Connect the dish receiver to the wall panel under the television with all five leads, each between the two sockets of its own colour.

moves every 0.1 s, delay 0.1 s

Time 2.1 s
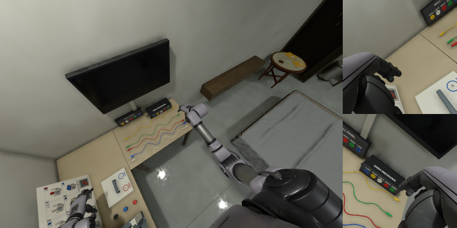C559 R524689361500600500443500582096t515488623i526605624m505606625r484606622l460602603e573650269 L386706228500600500557500418096t515512623i526395624m505394625r484394622l460398603e451643146 E466560

hold
Lm500502500
Lm500519499r501511501l500502501
Lm500544485r504542494l505524507
Lm500554462r505562467l511553495
Li500501500m500539457r503548448l512559467
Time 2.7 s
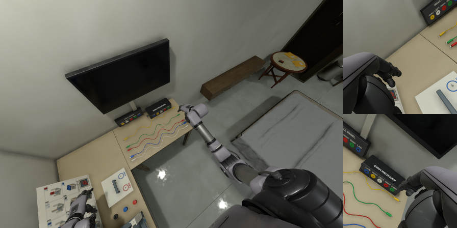C559 R524689361500600500443500582096t515488623i526605624m505606625r484606622l460602603e573650269 L386706228500600500557500418090t515512623i526395624m505418622r486412622l462406607e451643146 E466560

Lm500516471r501520459l507536454
Lm500504488r500503478l501508467
Li500499500m500501494r500500492l499498486
Lm500500495l500499494
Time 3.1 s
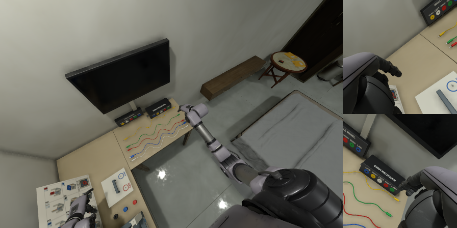C559 R524689361500600500443500582096t515488623i526605624m505606625r484606622l460602603e573650269 L386706228500600500557500418071t515512623i526396625m505457579r489460570l473463566e451643146 E466560

Rm500498500
Rm500481499r501490501l500498501
Rm500456485r504458494l505476507
Rm500446462r505437467l511447495
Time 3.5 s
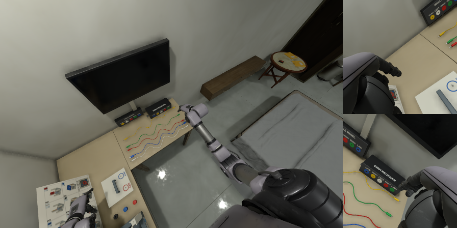C559 R524689361500600500443500582096t515488623i526605624m505600625r484603622l460601604e573650269 L386706228500600500557500418071t515512623i526395625m505457574r489460567l473462560e451643146 E466560

Ri500499500m500461457r503451447l512441467
Rm500484471r501480455l507464454
Rm500496488l501492467
Ri500501500m500499494r500501493l499502486
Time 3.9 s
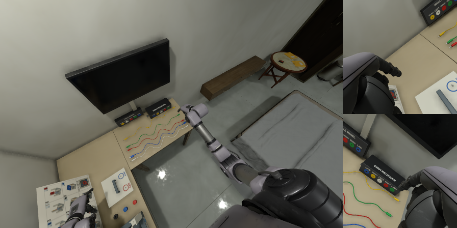C559 R524689361500600500443500582071t515488623i526604625m505544581r489539573l474536575e573650269 L386706228500600500557500418071t515512623i526395625m505457574r489460567l473462560e451643146 E466560

Ri500499501m500500495l500501494
R504498500500501500500t500503501i499492501m500500497r500500499 L502496503500502500500t500497501i500504501
R511495501500502500500t500507501i499488501 L504491509500506499500t500493501i499507501
R518492502501503501500t500510501i499488500 L507485515501511499500t500490501i499509501
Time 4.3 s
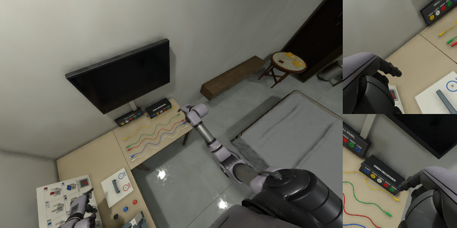C559 R524689361500600500444500583069t515488623i525601626m505543574r489540566l473538560e574650269 L386706228500600500556500417070t515512623i526396625m505457574r489460567l473462560e451643146 E466560

R523489501501504501500t500510500i499490495 L510479520502515499500t500490500i499509500
R523488500500504501500t500510498i499490491 L512477521502517499500t500490498i499510497
R521488500500503501500t500510493i499491487 L513476522503518500500t500490493i499510493
R519488499500503502500t500511489i499491489 L514477521504518500500t500489489i499510489
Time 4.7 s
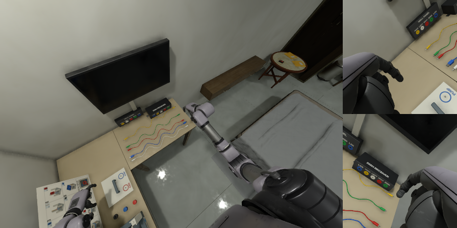C559 R533685361499600501448499585047t515502624i524584621m505543574r489540566l473538560e585648270 L390697236501600502538501407050t515498624i524410625m505457574r489460567l473462560e447643148 E466560

R517489498t500510486i499491493 L514479519504518500500t500490486i499509487
R515490498500502501500t500510491i499491498 L514480518504517501500t500490491i499509491
R513490497500502501500t500510496i499490500 L514480517504517501500t500490496i499509496
R512490496t500510499i499495500 L515481515505517501500t500490499i499510499
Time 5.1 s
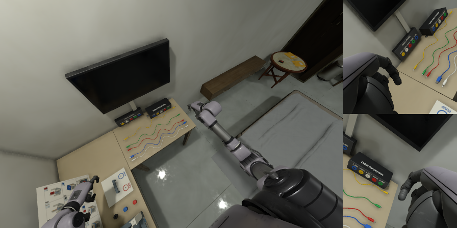C559 R540679361497600501451497587027t515516610i523572610m505543574r489540566l473538560e597643271 L396688245501600507511507401029t515484610i524424610m505457574r489460567l473462560e443643151 E466560

R509489496500501501500t500510499i499495499 L515481514505517502500t500495500i499505500
R508489495500501501500t501507497i500492496m500500498r500500499l500500499 L515482514505517502500i499505500
R508490495499501501500t500496500i500499500m500501500r500500501l500500499 L515482513506517502500i500504500
R506491495t500497500i500501501m500500501r500500501l500500501 L515483512506517502500t500499500
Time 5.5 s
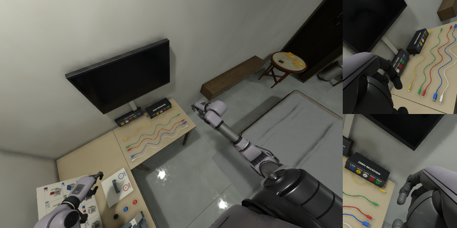C559 R545675359496600501453497588010t516528608i522563608m505543574r489540566l473538559e606638271 L403679252501599514485514402016t515476609i523433610m505457574r489460567l473462560e440643153 E466560

R505491494499500501500t499500501m500500501l500500501 L516483511506517503500t500497499
R504491493498500501500 L516483510507516503500t500496499
R504491493t501505499i500495498m500500499r500500499l500500499 L516484509507516503500t500498499i500503499r500500499
R503491493498500501500t502516493i499485492m500500497r500500497l500500498 L515484508507516503500t501493497i500508496m500500497r500500497l500500498
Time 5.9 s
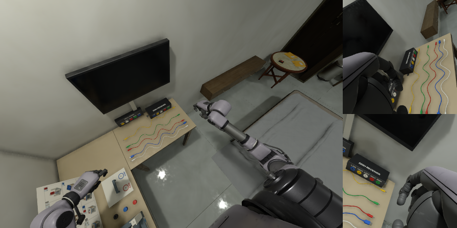C559 R547671356494600500453498588012t515527608i522564609m505544574r489540567l473538560e614633272 L410672257501597524460522411012t515473608i522436610m505457574r489460567l473462560e437642156 E466560

R502492492498499501500t500501501i500501501m500499500r500500499l500500499 L516484507507516503500t500499500i500499500m500500501r500500499l500500499
R501492492498499500500t499496502m500500501r500500501l500500501 L516484507507516504500m500500501r500500501l500500501
R500493492498500500500 L515485506508516504500l500500501
R500494492498500501500t500497501 L513488504507514503500
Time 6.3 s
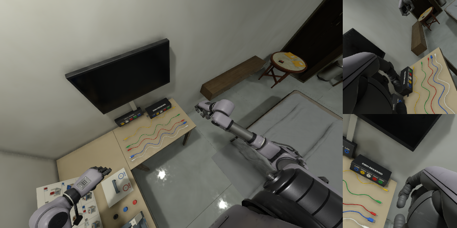C559 R548667353494600497453500588005t516532608i522561609m505543574r489540565l473537559e620626274 L417665261502594534439527426008t516470608i522437609m505457574r489460565l473463559e435642159 E466560

R501496493498499501500 L510491502505510502500
R500497497 L507494502503506501500
hold
hold
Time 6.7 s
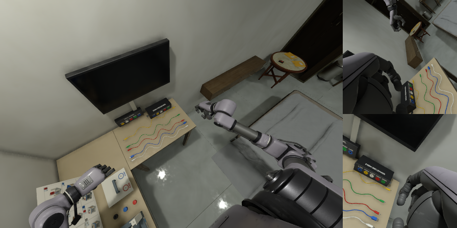C559 R548665350493600495452501588010t516529608i522564610m505544574r489540566l473538560e624622275 L421660262504591541426530439010t516471608i522436609m505457574r489460566l473462559e434642160 E466560

hold
hold
B504500500
B513499500
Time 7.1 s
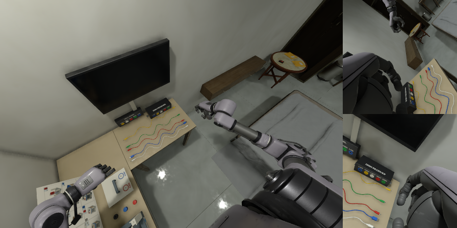C559 R548665350493600495452501588010t516529608i522564610m505544574r489540566l473538560e624622275 L422660262504591541426530440010t516471608i522436609m505457574r489460566l473462559e434642160 E466560

B525497500
B537496500
B548495500
R499500500 B556494500
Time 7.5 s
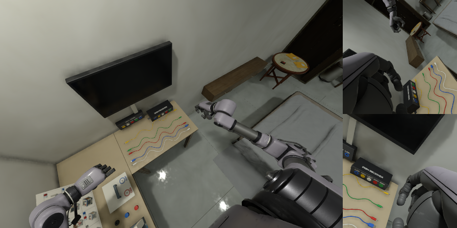C559 R548665350493600495452501588010t516529608i522564610m505544574r489540566l473538560e625622273 L422660262504591541426530440010t516471608i522436609m505457574r489460566l473462559e435642158 E466560

B561494501
B563494501
B563493500
B559493500
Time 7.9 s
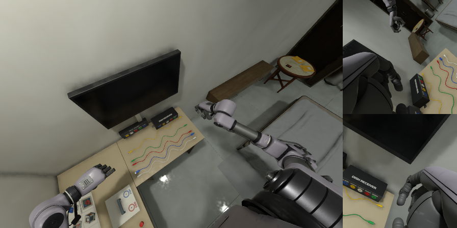C559 R548665350493600495452501588010t516529608i522564610m505544574r489540566l473538560e626622272 L421660263504591541426530440010t516471608i522436609m505457574r489460566l473462559e436642157 E466560

B553494500
B545496500
B534497500
B523498501
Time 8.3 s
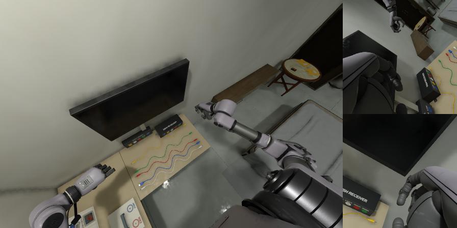C559 R548665350493600495452501588010t516529608i522564610m505544574r489540566l473538560e625622273 L421660263504591541426530440010t516471608i522436609m505457574r489460566l473462559e435642158 E466560

B510499500
hold
hold
hold
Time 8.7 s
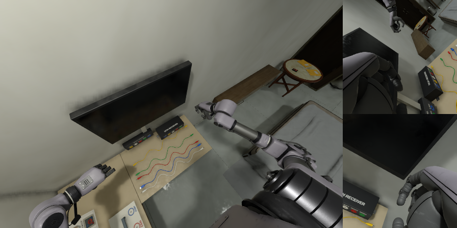C559 R548665350493600495452501588010t516529608i522564610m505544574r489540566l473538560e624622275 L422660262504591541426530440010t516471608i522436609m505457574r489460566l473462559e434642160 E466560

hold
hold
R500501500
R500503500e500503500 L500503500e500503500
R500507500e500507500 L500507500e500507500
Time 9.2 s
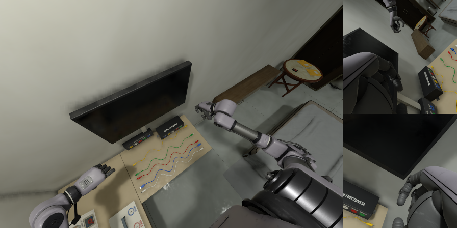C559 R548665350493600495452501588010t516529608i522564610m505544574r489540566l473538560e624622275 L422660262504591541426530440010t516471608i522436609m505457574r489460566l473462559e434642160 E466560

R500511500e501511501 L500512500e500512500
R500515500e501515501 L500515500e500516500
R500518500e500519500 L500518500e500519500
R500522500e498523498 L500522500e501521500
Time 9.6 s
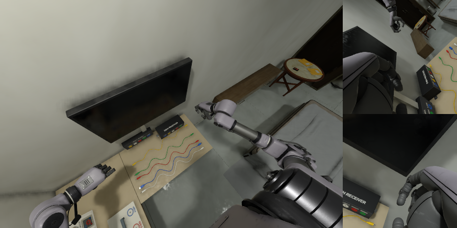C559 R548665350493600495452501588010t516529608i522564610m505544574r489540566l473538560e624621275 L422660262504591541426530440010t516471608i522436609m505457574r489460566l473462559e434641160 E466560

R500526500e496527496 L500526500e503522501
R500525500e497525497 L500525500e502522500
R500520500e500521500 L500521500e500520500
R500518500e501519501 L500519500e499519500
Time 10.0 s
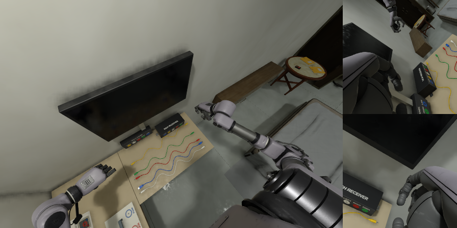C559 R548667350493600495452501588010t516529608i522564610m505544574r489540566l473538560e623624274 L422662262504591541426531440010t516471608i522436609m505457574r489460566l473462559e435643160 E466560

R500520500e500520500 L500519500e500520500
R500521500e500521500 L500520500e500520500
R500521500e499522499 L500521500e500521500
R500519500e500520500 L500520500e500520500
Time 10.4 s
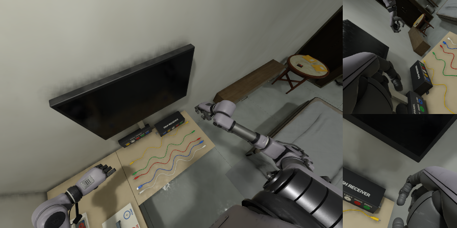C559 R548667350493600495452501588010t516529608i522564610m505544574r489540566l473538560e623624274 L422662262504591541426530440010t516471608i522436609m505457574r489460566l473462559e435643160 E466560

R500519500e501519501 L500519500e499520500
R500521500e500521500 L500520500e500521500
R500520500e500520500 L500520500e500520500
R500519500e500520500 L500520500e500520500
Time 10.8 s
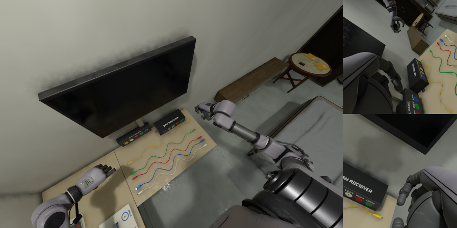C559 R548667350493600495452501588010t516529608i522564610m505544574r489540566l473538560e623623274 L422662262504591541426530440010t516471608i522436609m505457574r489460566l473462559e435642160 E466560

R500518500e501519501 L500519500e499519500
R500521500e500521500 L500521500e500521500
R500520500e500520500 L500520500e499520500
R500521500e499521499 L500521500e500521500
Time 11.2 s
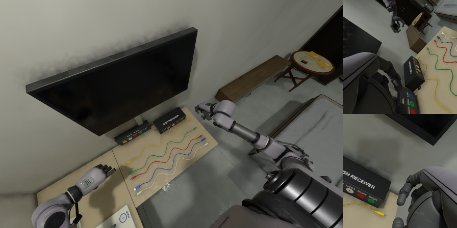C559 R548667350493600495452501588010t516529608i522564610m505544574r489540566l473538560e623622274 L422662262504591541426530440010t516471608i522436609m505457574r489460566l473462559e435642160 E466560

R500519500e500520500 L500519500e500520500
R500521500e500521500 L500521500e500521500
R500521500e500521500 L500520500e500520500
R500521500e500521500 L500520500e500520500
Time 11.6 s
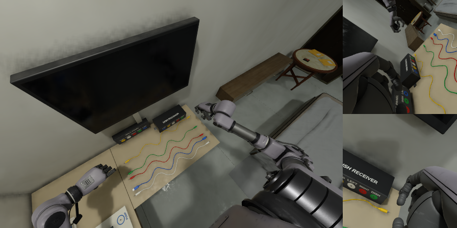C559 R548667350493600495452501588010t516529608i522564610m505544574r489540566l473538560e623624274 L422662262504591541426530440010t516471608i522436609m505457574r489460566l473462559e435643160 E466560

R500520500e501520500 L500520500e499520500
R500520500e500520500 L500521500e500521500
R500519500e501519501 L500519500e499520500
R500519500e501520500 L500519500e499520500
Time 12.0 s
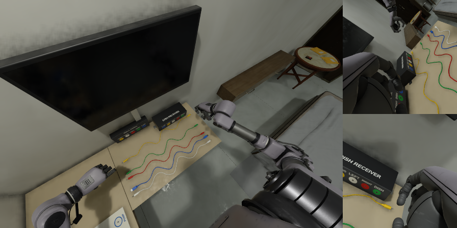C559 R548667350493600495452501588010t516529608i522564610m505544574r489540566l473538560e623623274 L422662262504591541426530440010t516471608i522436609m505457574r489460566l473462559e435642160 E466560

R500520500e500520500 L500520500e500520500
R500521500e500521499 L500521500e500520500
R500519500e501519500 L500520500e499520500
R500517500e503517502 L500517500e498519499
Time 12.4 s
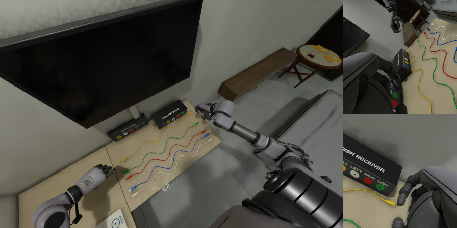C559 R548667350493600495452501588010t516529608i522564610m505544574r489540566l473538560e623623274 L422662262504591541426530440010t516471608i522436609m505457574r489460566l473462559e435642160 E466560

R500512500e504512504 L500512500e496516499
R500509500e503508503 L500508500e498511499
hold
L500502500
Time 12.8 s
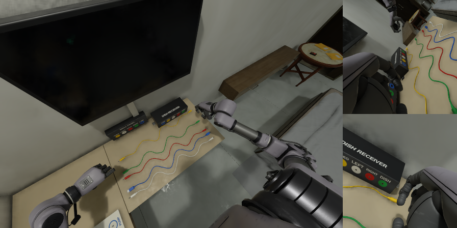C559 R548665350493600495452501588010t516529608i522564610m505544574r489540566l473538560e624621275 L422660262504591541426530440010t516471608i522436609m505457574r489460566l473462559e434642160 E466560

hold
hold
hold
L500500500 E504499
E524496
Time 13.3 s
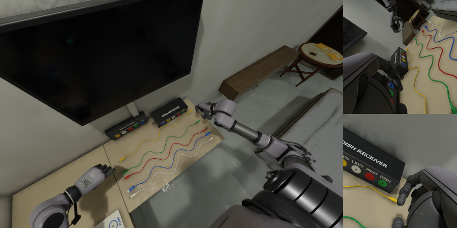C559 R548665350493600495452501588010t516529608i522564610m505544574r489540566l473538560e624622275 L422660262504591541426530440010t516471608i522436609m505457574r489460566l473462559e434642160 E466560

E554492
E585488
E604485
E604485
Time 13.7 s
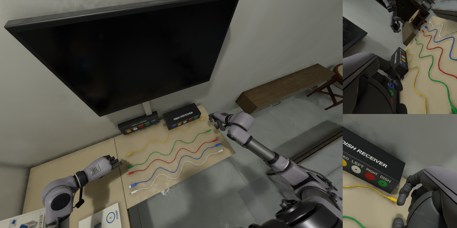C557 R573666335492600497474501597010t516529608i522564610m505544574r489540566l473538560e629622244 L430661280514591539414530459010t516471608i522436609m505457574r489460566l473462559e417643178 E480558

E584487
hold
hold
hold
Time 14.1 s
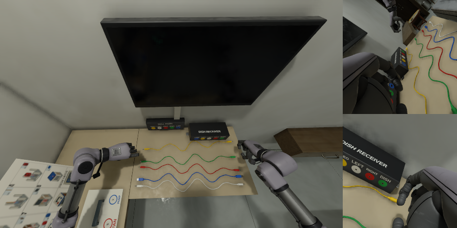C554 R601666304491600499508501600010t516529608i522564610m505544574r489540566l473538560e624623200 L448661300526591532405530490010t516471608i522436609m505457574r489460566l473462559e402643208 E499555

hold
hold
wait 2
R502503505 L503501510
R505506513 L505501520
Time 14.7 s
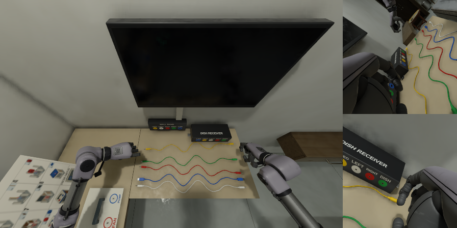C554 R603666303491600500509501600010t516529608i522564610m505544574r489540566l473538560e623623198 L449662301526591531405530491010t516471608i522436609m505457574r489460566l473462559e402643209 E500555

R511511526 L507501525
R515518536 L506502524
R515524540 L505503519
R514527539 L504503514
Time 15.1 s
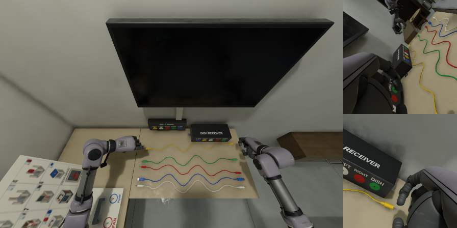C554 R608673315491600499509502600010t516529608i522564610m505544574r489540566l473538560e614634208 L451662311527591531405531491010t516471608i522436609m505457574r489460566l473462559e412647219 E500555

R513531534 L503504509
R512534529 L502505507
R508531519 L501505504
R504524510 L500504502
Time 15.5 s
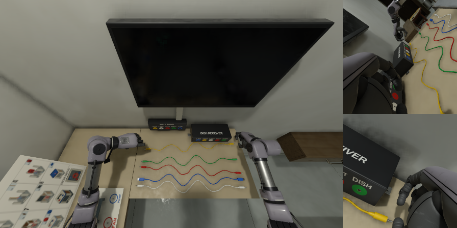C554 R613686329490600499509502600010t516529608i522564610m505544574r489540566l473538560e601641225 L453664316526591531405531491010t516471608i522436609m505457574r489460566l473462559e417648224 E500555

R502515503
R501505500500501499500
hold
hold
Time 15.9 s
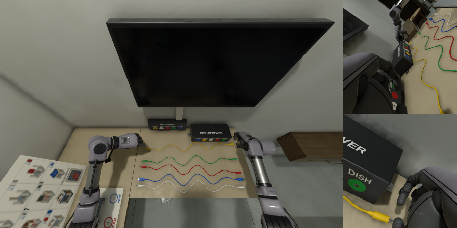C554 R613691331491600499510502600010t516529608i522564610m505544574r489540566l473538560e597642228 L452665316526591531405530491010t516471608i522436609m505457574r489460566l473462559e417649224 E500555

hold
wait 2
R501500499 L500500499
hold
hold
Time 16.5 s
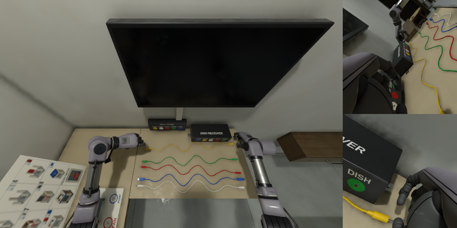C554 R614691331491600499510502599010t516529608i522564610m505544574r489540566l473538560e597642228 L452665315526591531405530491010t516471608i522436609m505457574r489460566l473462559e417649224 E500555

hold
R496507501
R493515501
R491520501
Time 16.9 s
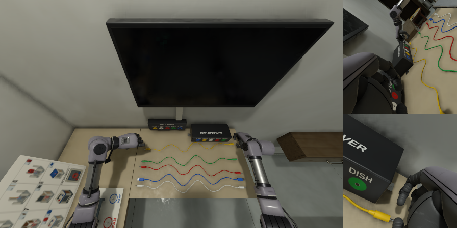C554 R613693331491600499510502599010t516529608i522564610m505544574r489540566l473538560e596643228 L453665315526591531405530491010t516471608i522436609m505457574r489460566l473462559e417649224 E500555

R492520500
R496517500
R498512500
hold
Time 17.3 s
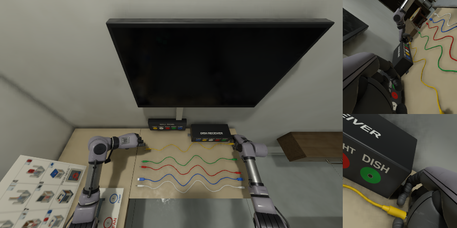C554 R610701331491600499510502599010t516529608i522564610m505544574r489540566l473538560e592645229 L452665315526591531405530491010t516471608i522436609m505457574r489460566l473462559e417649224 E500555

R500503500
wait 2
Rt500503501i500499501
Rt500507501i500496501
Rt500506500
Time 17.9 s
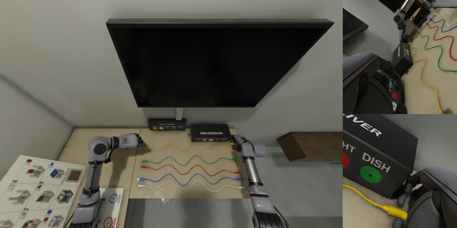C554 R610702331491600500510501600008t516530608i522562609m505544574r489540566l473538560e591645230 L452665315526591531405530491010t516471608i522436609m505457574r489460566l473462559e417649224 E500555

Ri500495500
Ri500495500
Rt500497500i500499500
Rt500500499i500499499m500500499r500500499l500500499
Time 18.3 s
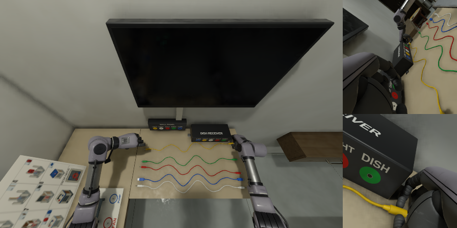C554 R610702332492600500510501600001t516534608i522557610m505544574r489540566l473538560e591645230 L452665316526591532405530491010t516471608i522436609m505457574r489460566l473462559e417649224 E500555

Rt500502498i500498498m500500497r500500497l500500497
Rt500503499i500498499
Rt500503500i500497500m500500497r500500497l500500497
Rm500500497r500500497
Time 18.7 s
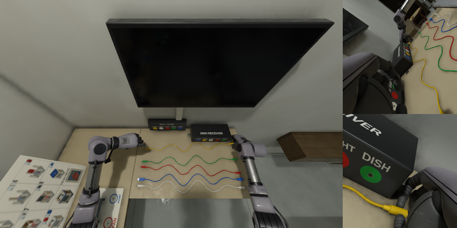C554 R610702332491600500510501599001t516534607i522557608m505544571r489540563l473538557e591645230 L452665316526591531405530491010t516471608i522436609m505457574r489460566l473462559e417649224 E500555

Rm500500497r500500497l500500498
Rt501504499i500497499m500500497r500500497l500500498
R500502497
R500500495m500500497r500501498l500501498
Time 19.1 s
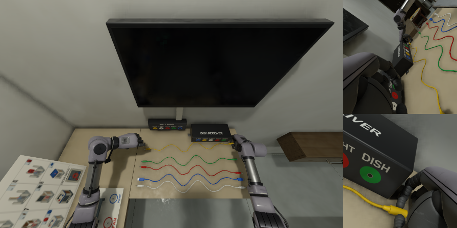C554 R610702332491600500510501599001t516534608i522556609m505544568r489540560l473538554e591645230 L452665316526591532405530491010t516471608i522436609m505457574r489460566l473462559e417649224 E500555

R499498492
R500497487500499500500
R500497484500498500500i500496499m500501499r500501499l500501499
R500499482500496500500
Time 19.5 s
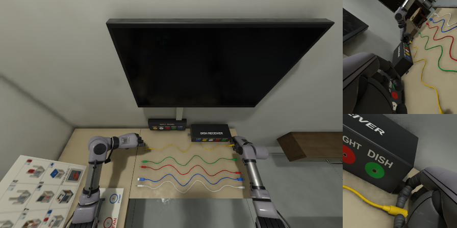C554 R610701327492600499509501600001t516535608i522557609m505544565r488541558l473539553e593645226 L452665315526591531405530491010t516471608i522436609m505457574r489460566l473462559e417649224 E500555

R500500483500495500500
R500502486500495501500
R500503490500495501500
R501501495500497500500
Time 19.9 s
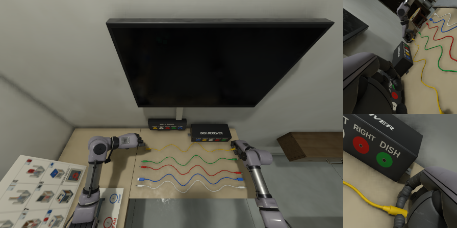C554 R610701321491600499502501600001t516534608i522556610m505545564r488542557l472539552e597644218 L452665315526591531405530491010t516471608i522436609m505457574r489460566l473462559e417649224 E500555

hold
hold
R499501500i500497498
Rt500501500i500499500
Rt500499500i500501500
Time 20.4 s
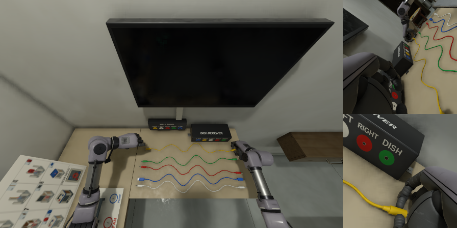C554 R610701320492600499500501600001t516534608i522556610m505545564r488542557l472539552e598644217 L452665315526591531405530491010t516471608i522436609m505457574r489460566l473462559e417649224 E500555

R500500500
Rt500499500i500501500
Rt500499500i500501500
Rt500497500i500504500
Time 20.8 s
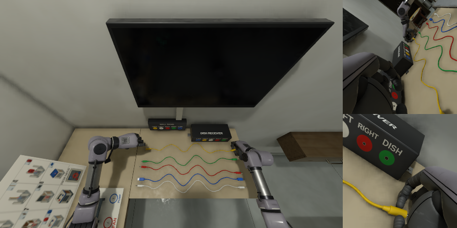C554 R610701320491600499500501600003t515533608i522557610m505545564r488542557l472539552e598644217 L452665315526591531405530491010t516471608i522436609m505457574r489460566l473462559e417649224 E500555

Rt501495500i501508500m500499503r500499502l500499502
Rt500496500m500499505r500499505l500499504
Rt500499500i500503500m500500506r500499506l500499505
Rm500500506r500499505l500499505
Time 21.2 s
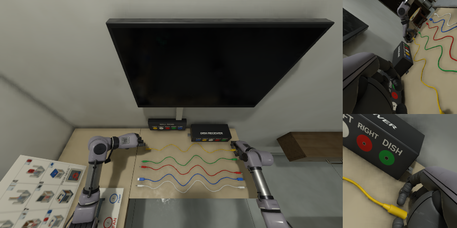C554 R610701320491600499500501600011t516528608i522565609m505544568r489541561l473538555e598644217 L452665315526591531405530491010t516471608i522436609m505457574r489460566l473462559e417649224 E500555

Rr500499504
R500498500m500500503
R499489500500500497500l500500501
R498481499501500493500
